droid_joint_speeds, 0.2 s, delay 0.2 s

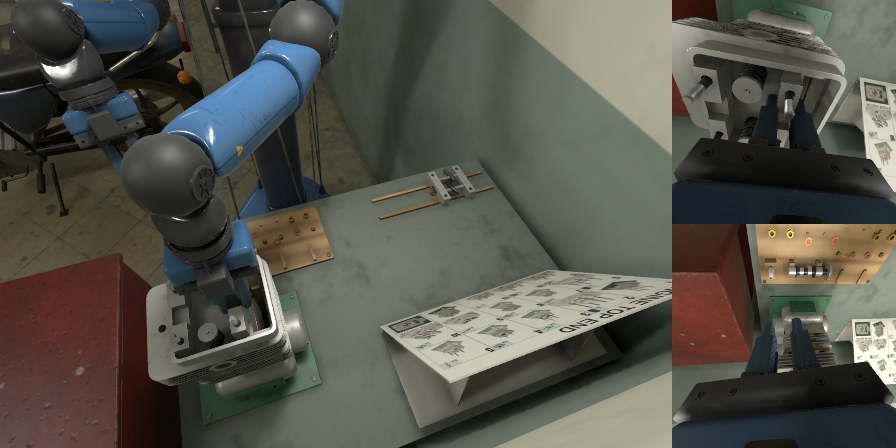R joints 5 -21 138 12 -95 -25, 369 -198 269, 38 16 -91, -38 92 0, 21. L joints -28 36 68 -5 -97 36, 611 -39 257, 15 2 -99, -17 99 0, 19. Torso joints 817. Base. Camera 803 72 714, -54 9 -84, 15 99 1

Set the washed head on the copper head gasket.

[-0.01, 0.01, 0.00, -0.01, 0.00, 0.01, 0.78, 0.02, -0.04, 0.05, 0.01, -0.01, -0.02, 1.00, 0.000, 0.000, 0.000, 0.00]
